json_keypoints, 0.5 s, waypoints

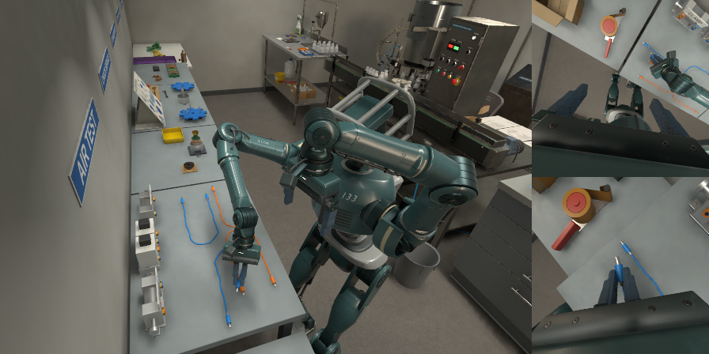R 464 -28 123, 30 30 -90, 71 -71 0, 12. L 393 139 501, 0 0 -100, 0 -100 0, 110. Base. Camera 777 482 952, -50 -64 -58, -81 59 5
{"right": {"points": [427.3, -64.0, 231.3, 452.3, -16.5, 122.8, 474.8, -38.8, 122.8]}, "left": {"points": [392.4, 139.5, 621.2, 392.6, 74.5, 501.2, 392.5, 204.5, 501.2]}, "base": [0.0, 0.0, 0.000]}

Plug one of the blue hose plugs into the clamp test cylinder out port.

{"right": {"points": [485.6, -131.0, 227.2, 533.8, -110.9, 118.7, 538.2, -130.4, 118.9]}, "left": {"points": [392.3, 139.5, 621.1, 392.5, 74.5, 501.2, 392.4, 204.5, 501.1]}}
